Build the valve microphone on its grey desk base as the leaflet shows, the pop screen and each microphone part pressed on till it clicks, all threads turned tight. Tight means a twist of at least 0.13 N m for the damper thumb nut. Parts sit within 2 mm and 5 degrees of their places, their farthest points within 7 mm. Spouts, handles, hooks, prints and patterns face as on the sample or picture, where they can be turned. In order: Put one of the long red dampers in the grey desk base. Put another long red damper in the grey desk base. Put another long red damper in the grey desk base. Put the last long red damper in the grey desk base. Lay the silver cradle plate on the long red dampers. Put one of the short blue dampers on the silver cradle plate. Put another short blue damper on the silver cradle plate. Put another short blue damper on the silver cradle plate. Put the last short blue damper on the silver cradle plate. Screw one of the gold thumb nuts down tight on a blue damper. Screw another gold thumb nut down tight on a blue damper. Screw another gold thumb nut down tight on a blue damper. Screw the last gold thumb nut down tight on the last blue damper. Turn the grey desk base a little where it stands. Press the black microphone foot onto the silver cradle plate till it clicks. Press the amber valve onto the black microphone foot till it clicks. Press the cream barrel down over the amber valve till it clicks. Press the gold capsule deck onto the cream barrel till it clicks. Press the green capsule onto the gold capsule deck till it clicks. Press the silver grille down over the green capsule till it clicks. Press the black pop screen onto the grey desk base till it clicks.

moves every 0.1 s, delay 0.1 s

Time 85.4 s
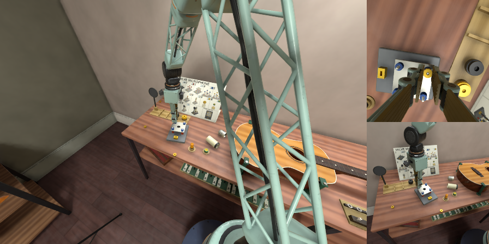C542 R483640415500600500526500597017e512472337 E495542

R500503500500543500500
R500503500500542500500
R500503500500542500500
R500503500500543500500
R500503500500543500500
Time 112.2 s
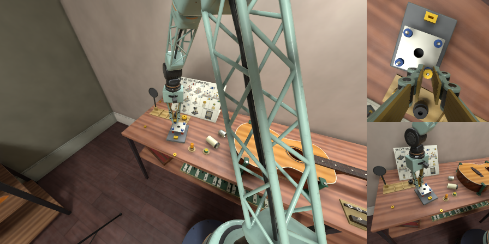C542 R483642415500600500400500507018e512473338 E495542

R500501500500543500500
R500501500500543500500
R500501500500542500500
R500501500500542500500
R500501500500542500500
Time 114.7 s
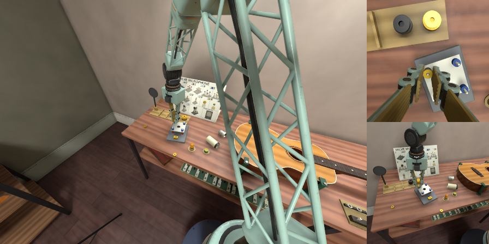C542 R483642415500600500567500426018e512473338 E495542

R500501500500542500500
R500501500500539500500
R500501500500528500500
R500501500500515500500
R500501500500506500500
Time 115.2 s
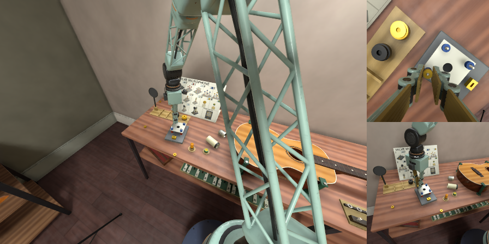C542 R483642415500600500514500401018e512473338 E495542

R500501500500503500500
hold
hold
R500501500500501500516
hold
hold
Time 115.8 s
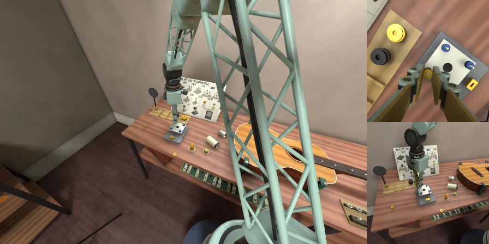C542 R483642415500600500508500400018e512473338 E495542

hold
hold
hold
hold
hold
R500491500
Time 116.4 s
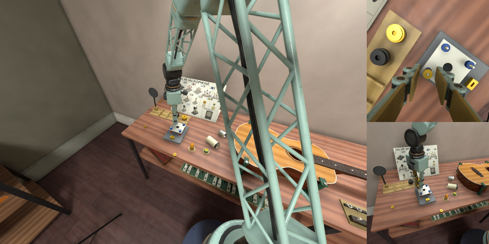C542 R483642415500600500507500400034e512473338 E495542

R498483500500499500500
R488478500500491500500
R474481500500482500500
R460490500500472500500
R451500501500466500500
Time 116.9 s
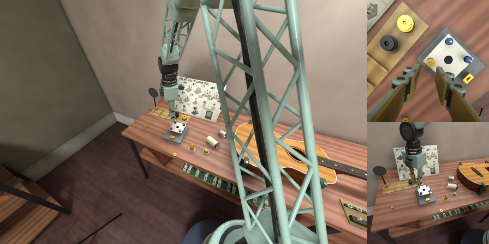C542 R476634415500600500525500403034e511471334 E495542

R447509501499463500500
R446509501500462500500
R447509501500462501500
R446510501500462502500
R448511501500464502500
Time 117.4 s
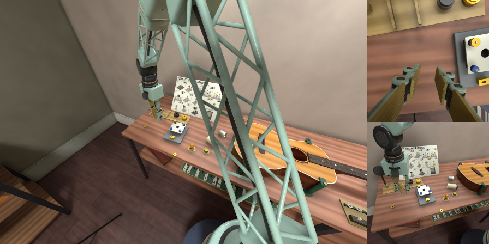C542 R449637416502600499580498440034e496478336 E495542

R450513500500465502500
R456520501501469502500
R465526501501475502500
R479525500501485502500
R491520501500493502500
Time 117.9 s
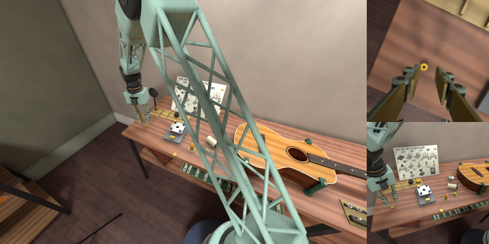C542 R427647416501600500600499491034e480488340 E495542

R499511501
hold
R501499499501501501500
R500500500
hold
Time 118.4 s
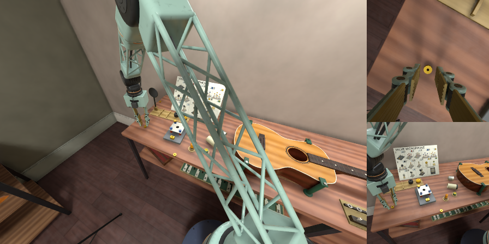C542 R426650417500600500600500494034e478491342 E495542

R500501500
R500506500
R500512501
R500515501
R501513500
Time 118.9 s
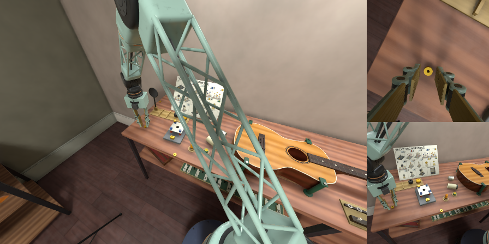C542 R425654417500600500600500493034e478492343 E495542

R501508500
hold
hold
hold
R500500499500500500465
hold
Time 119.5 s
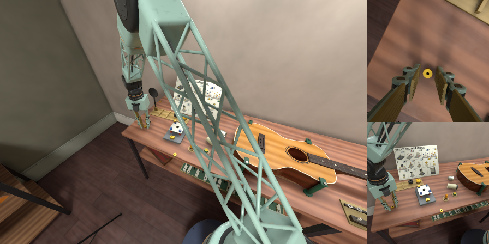C542 R426657417500600500600500493034e477494344 E495542

hold
hold
hold
hold
hold
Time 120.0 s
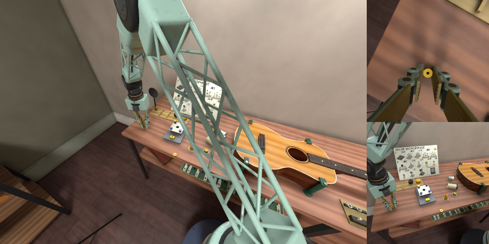C542 R426657417500600500600500493019e477494344 E495542

hold
hold
hold
R500491501
R501481500500497500500
R508477497500484500500
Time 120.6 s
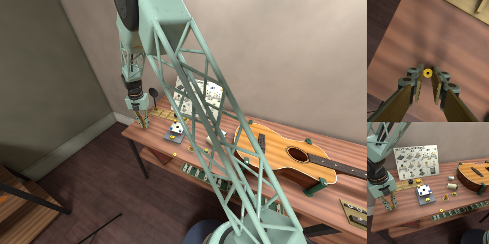C542 R426654417500600500600500494018e477493344 E495542

R516481495500469500500
R521485494500461500500
R521488493499460499500
R520491493499460499500
R521493493499460498500
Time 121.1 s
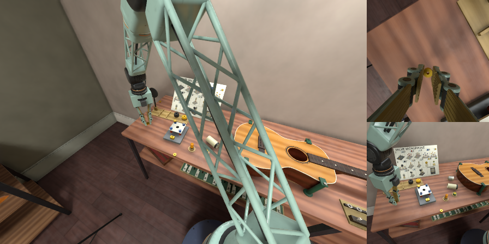C542 R434646414499600501586500550018e484485339 E495542

R521492494500460499500
R521492493500461499500
R521492493500460499500
R520492493499460499500
R520493494499460499500
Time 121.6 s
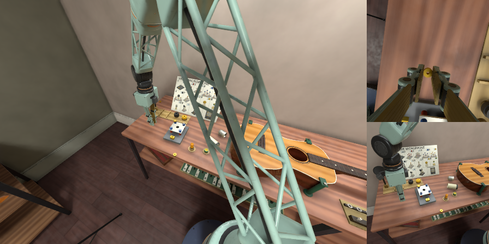C542 R445642410499600501531499595018e491479335 E495542

R521493494499460499500
R521491494500460500500
R521492493500460499500
R521492493500460499500
R521492493499460499500
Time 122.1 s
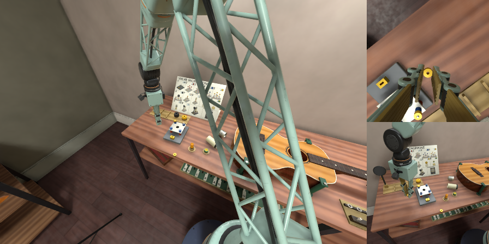C542 R456638407499600501459499591018e498473331 E495542

R521492493499460499500
R520493493499460499500
R521492493500460499500
R521493494500460499500
R520494494500461499500
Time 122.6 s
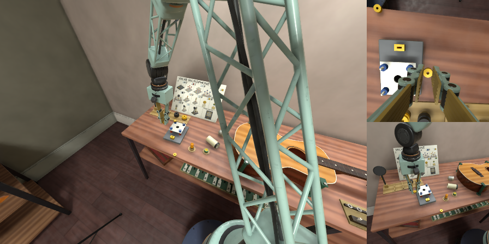C542 R467634403499600500409499541018e505468327 E495542

R520496494500461499500
R519499494499463499500
R515505495499472500500
R509510497499482500500
R504510498500492499500
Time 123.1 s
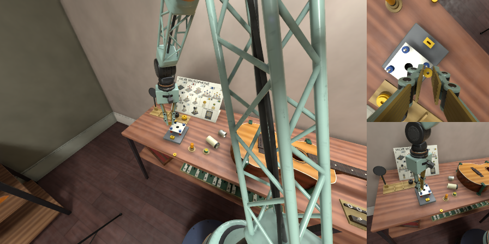C542 R476634400499600500402499482018e511465324 E495542

R501505500
R500502500
R500501500500500500500
R500500500
hold
hold
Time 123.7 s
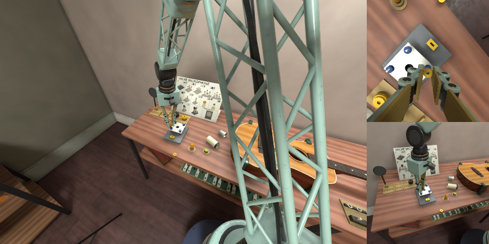C542 R477636400500600500403500477018e510466326 E495542

hold
R500503500
R500506500
R500508500
R500508500
R500507500
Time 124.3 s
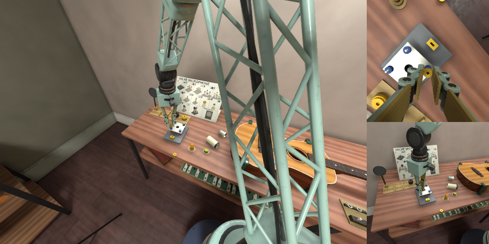C542 R477638400500600500403500477018e510467327 E495542

R500506500
R500504500
R500503500
hold
hold
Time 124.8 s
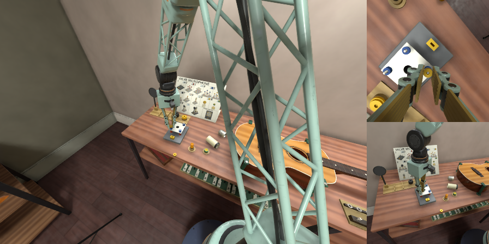C542 R477640400500600500403500477018e509467328 E495542

R500503500500517500500
R500503500500534500500
R500503500500542500500
R500503500500542500500
R500503500500543500500
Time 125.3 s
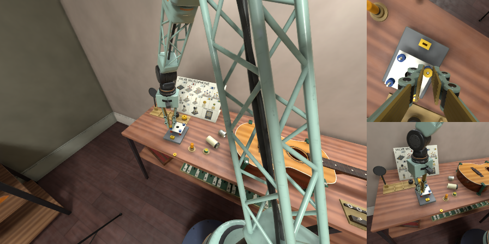C542 R477640400500600500401500515018e509467328 E495542

R500503500500543500500
R500503500500543500500
R500503500500543500500
R500503499500542500500
R500503499500543500500
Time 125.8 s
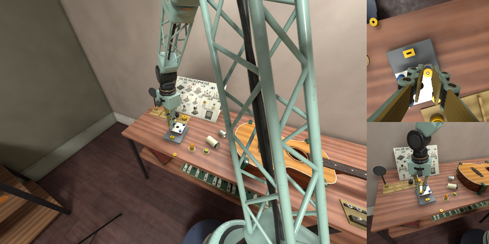C542 R477640400500600500440500580018e509467328 E495542

R500503499500543500500
R500503499500543500500
R500503500500543500500
R500503499500543500500
R500503499500543500500
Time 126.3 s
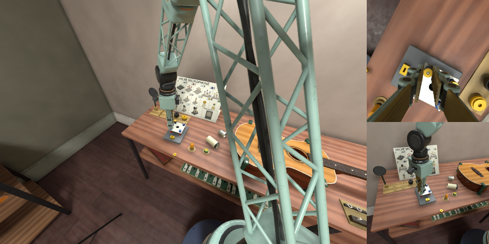C542 R477640400500600500512500599018e509467328 E495542

R500502499500542500500
R500502499500542500500
R500502499500543500500
R500502500500543500500
R500502499500543500500
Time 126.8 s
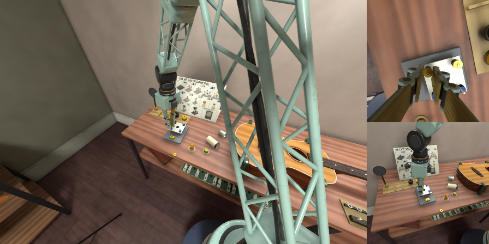C542 R477640400500600500578500563018e509467328 E495542

R499502499500543500500
R499502499500543500500
R500502500500543500500
R500502500500543500500
R500502500500542500500
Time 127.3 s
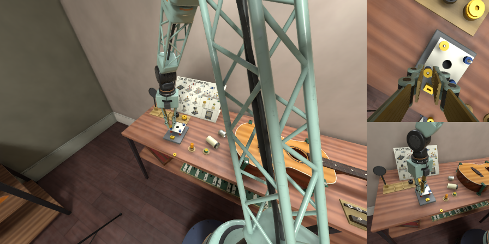C542 R476640400500600500600500491018e509467328 E495542

R499502500500542500500
R499502500500543500500
R499502500500543500500
R500502500500543500500
R500502500500543500500
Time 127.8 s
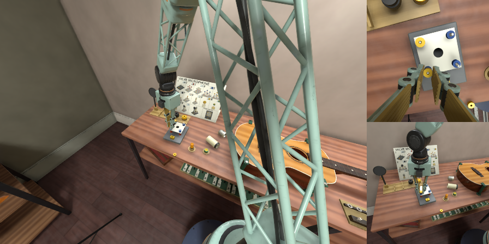C542 R476640400500600500565500424018e509467328 E495542

R500502500500542500500
R500502500500542500500
R500502500500543500500
R500502500500543500500
R500502500500543500500
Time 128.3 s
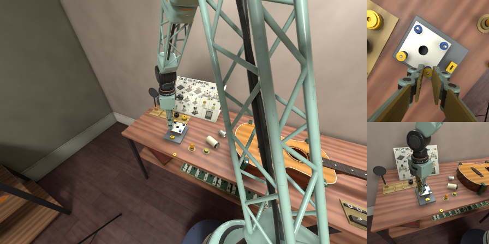C542 R476640400500600500494500400018e509467328 E495542

R500502500500543501500
R500502500500542500500
R500502500500542500500
R500502500500532501500
R500502500500516500500
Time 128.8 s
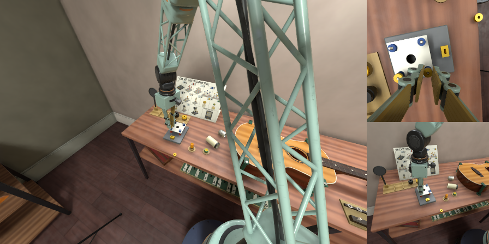C542 R476640400500600500422500437018e509468328 E495542

hold
hold
R500502500500500500510
R500502500500500500509
hold
